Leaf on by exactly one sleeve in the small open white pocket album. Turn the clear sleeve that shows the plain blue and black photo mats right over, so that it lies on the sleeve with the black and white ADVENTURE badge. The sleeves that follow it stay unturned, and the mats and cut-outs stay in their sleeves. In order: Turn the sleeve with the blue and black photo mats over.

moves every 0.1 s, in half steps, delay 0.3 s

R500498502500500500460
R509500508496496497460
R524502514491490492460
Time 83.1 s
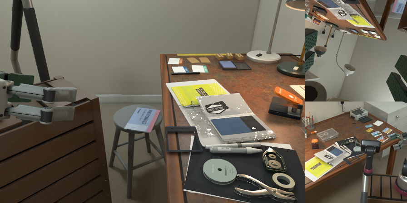C529 R452547343554538575418504557112

R543506522486482489500
R556508528482476485500
R563510532479472482460
R563510534477472482478
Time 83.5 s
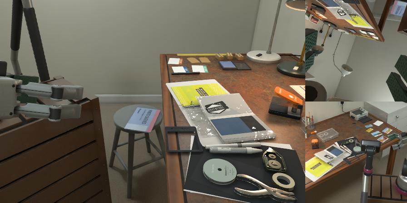C529 R455548345552539576416509553107

R563510532477472482500
R563510532477472482500
R565512532477472482500
R563512532479474482500
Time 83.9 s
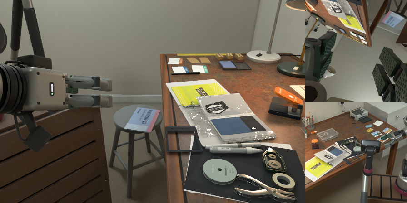C529 R467550351542545579409525534062

R563512532479474482500
R563512532477472482500
R563512532477472482500
R563514532479472482500
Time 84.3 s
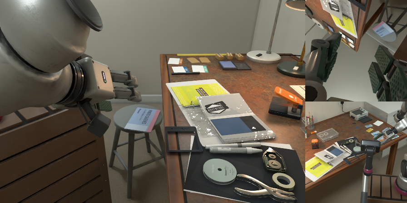C529 R480553357532552579409540511056

R564512530479472482500
R564514530477474482500
R561512531477474480500
R561514531477472480500
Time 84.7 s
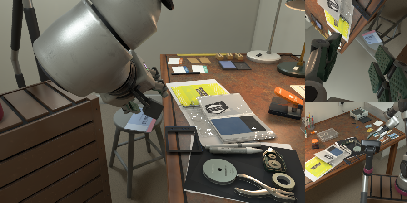C529 R493556363523560577415551485056

R564514530479472482500
R564514530477474482500
R562514529477474482500
R561514531477472482500
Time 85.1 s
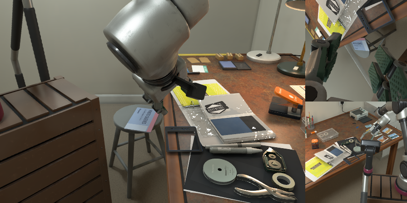C529 R506560369517569571428557461056

R562518529479472482500
R564516530479472480500
R562516529479474480500
R562518529477474480500
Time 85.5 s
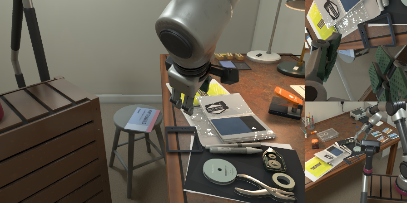C529 R519563376512577562445558439056

R562520529477472482500
R562520527477472482500
R560520527477472480500
R560520527477474480500
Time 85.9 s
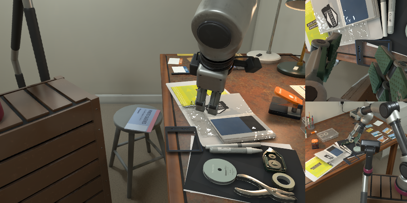C529 R532568381512584553466553422056

R560524529480472486500
R558526529483468493500
R556528526484466497500
R554530526484464499500
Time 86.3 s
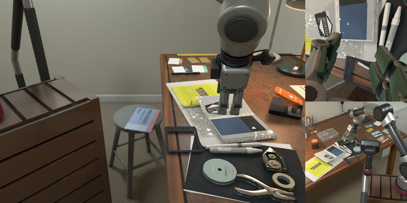C529 R545573387513590542489543411056

R551534523484466501500
R545538520483468503500
R532538516485474505500
R519538509486478508500
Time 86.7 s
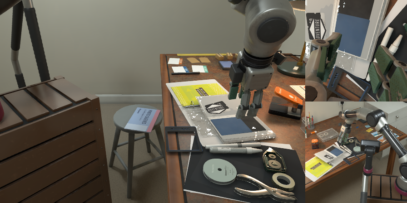C529 R557579393504594534513533407056

R508526503491484506500
R502512502
hold
hold
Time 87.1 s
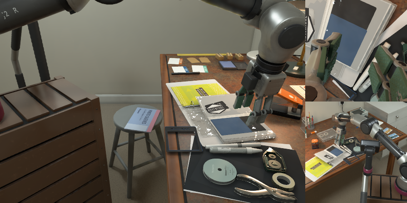C529 R563587395494597524528525407056

hold
hold
hold
R496492499
hold
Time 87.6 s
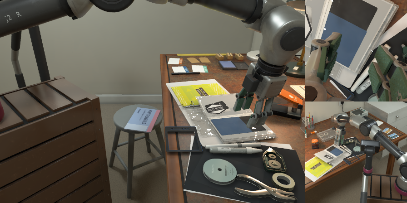C529 R563588396493597523530524408056

hold
hold
R491538504
R484574507
R485576505500500502500
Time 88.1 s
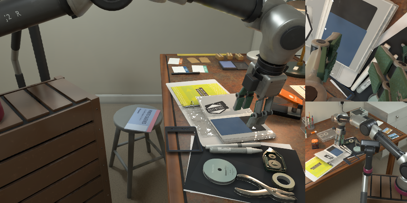C529 R563588396493597523530524408056

R494540501
R498516500
R498506500
hold
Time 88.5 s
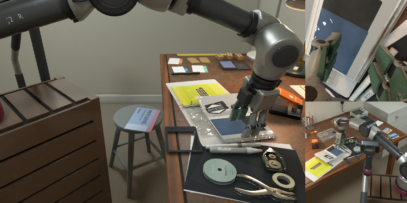C529 R561599397493597523530524408056

hold
hold
R496498509
R494498519
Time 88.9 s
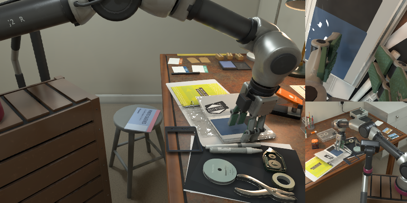C529 R561602396492597523530524408056

R493498525498500498500
R494498523
R494496519501504496500
R495496515503506496500
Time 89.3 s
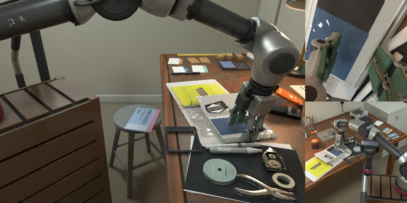C529 R561602398492597523530524408056

R494496511503506496500
R496496509501506496500
R497492508501506494500
R496490509501508494500
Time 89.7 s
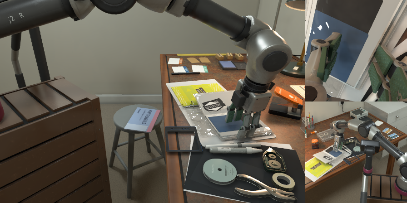C529 R560602402495597523528523407056

R496488509501508494500
R496486511501508494500
R496484511501508494500
R496482513501506494500
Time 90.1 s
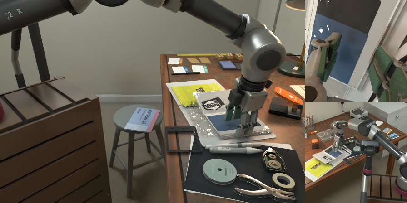C529 R560602404499597524525523406056

R498478514501506492500
R495476515501506492500
R495470517501506492500
R494468519501504492500
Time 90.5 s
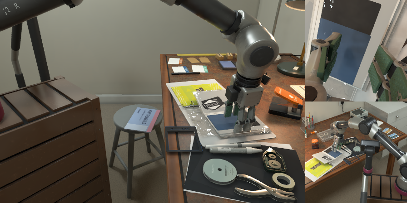C529 R560599406504597525521523405056

R494464519501504492500
R494460523501504492500
R493456529501504492500
R492458533499504492500
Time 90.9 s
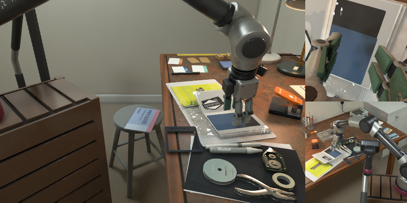C529 R559595410511596525518523404056

R491458537497504491500
R491458541496502491500
R488460547491500492500
R487464550487500492500
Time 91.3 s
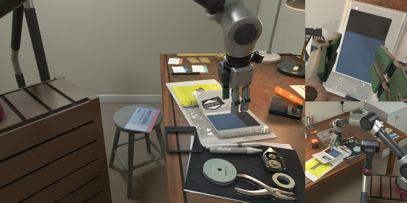C529 R558587415517595525517523404056

R485472558482502489500
R485480558480502488500
R491488541485500491500
hold
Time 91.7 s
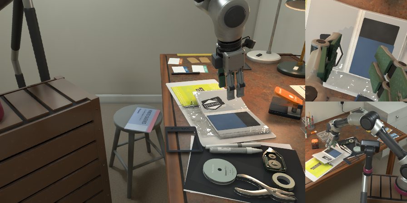C529 R556580424522595520517516403056

hold
hold
hold
hold
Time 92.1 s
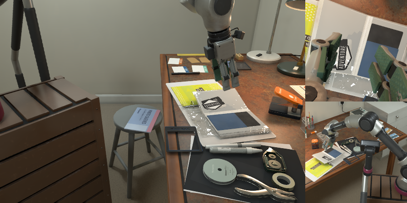C529 R555578432528595510517506402056

R502514464504492511500
R509532428508486524500
R513544405510482532500
R512542409510480532500
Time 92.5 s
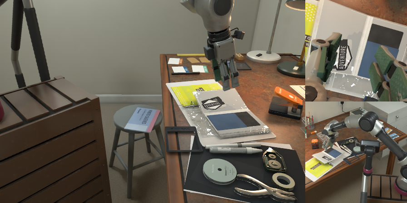C529 R555578432528596511518506402056

R513542407510480532500
R512544411509482530500
R507552436507488519500
R502560466
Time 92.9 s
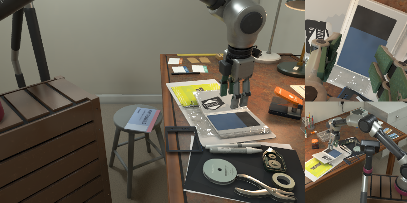C529 R558587414505598519527517405056

R498550489
R497532495
R498514498
R498510500
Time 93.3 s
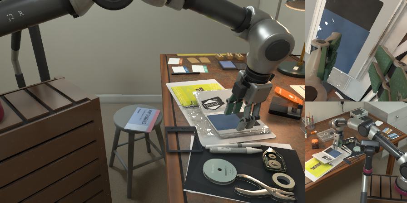C529 R560598403492597523531524408056

hold
hold
hold
hold
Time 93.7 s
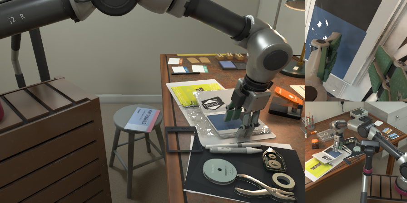C529 R560602403492597523531524408056

R496496499
R496496501500502500500
R497494506501504496500
R496494509501506494500
R496494511501506494500
R496492509501508494500
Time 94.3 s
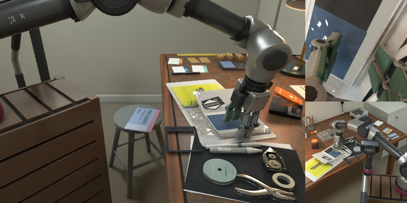C529 R560602403492597523531524408056

R496492509501508494500
R496490509501508494500
R498488512501506494500
R496484513501506494500
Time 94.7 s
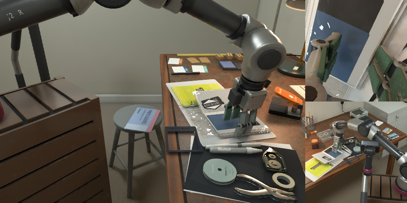C529 R559602405497597524528523407056

R496482513501508494500
R496478513501508494500
R496478513503506494500
R495472515503506492500
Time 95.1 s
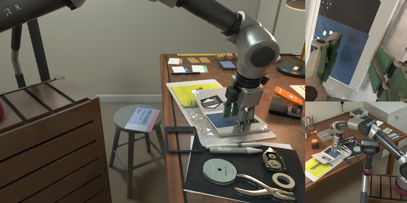C529 R559600407502597524524523406056

R495470515501506492500
R494464519501504492500
R494462523501504492500
R493460527501504492500
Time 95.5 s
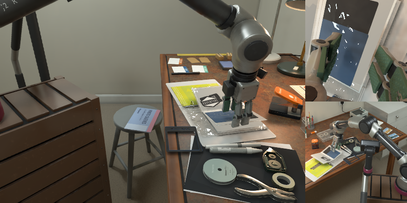C529 R559596410507596526520524405056

R490458531499504492500
R492456535497502491500
R491456539496502491500
R488460545494502491500
